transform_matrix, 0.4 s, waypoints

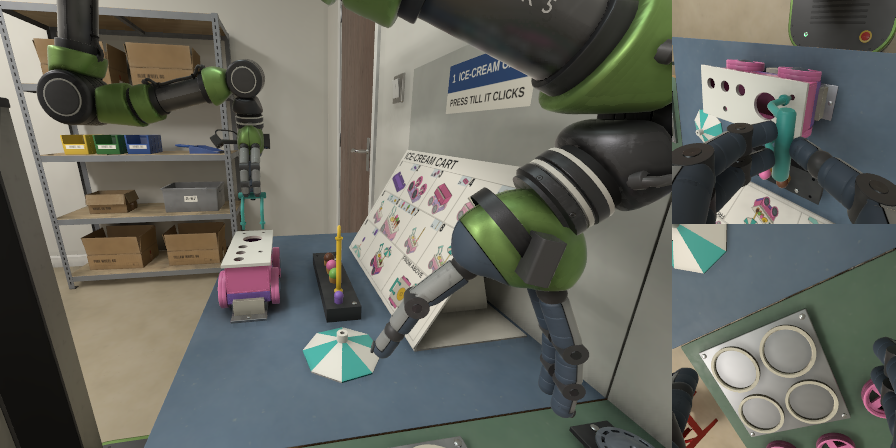R 552 -342 119, -17 5 -98, 93 -33 -17, 126, tips 0 -75 146, 12 74 147, -12 74 147. L 334 150 185, 0 -47 -88, -1 88 -47, 8, tips 0 12 145, 12 -13 147, -12 -13 146. Base. Camera 399 -541 313, 17 94 -29, 99 -17 1
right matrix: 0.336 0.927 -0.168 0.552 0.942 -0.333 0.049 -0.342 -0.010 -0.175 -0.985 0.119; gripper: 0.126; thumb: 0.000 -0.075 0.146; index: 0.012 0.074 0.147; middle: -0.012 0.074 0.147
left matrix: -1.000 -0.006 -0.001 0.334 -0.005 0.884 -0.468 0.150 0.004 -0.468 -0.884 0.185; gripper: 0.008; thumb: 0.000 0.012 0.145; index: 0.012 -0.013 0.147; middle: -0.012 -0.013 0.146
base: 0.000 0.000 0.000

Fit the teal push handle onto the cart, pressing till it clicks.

right matrix: 0.336 0.926 -0.169 0.552 0.942 -0.333 0.050 -0.342 -0.010 -0.176 -0.984 0.119
left matrix: -1.000 -0.016 0.004 0.334 -0.016 0.883 -0.468 0.150 0.004 -0.468 -0.884 0.166; gripper: 0.000; thumb: 0.000 -0.004 0.138; index: 0.012 0.001 0.141; middle: -0.012 0.000 0.142
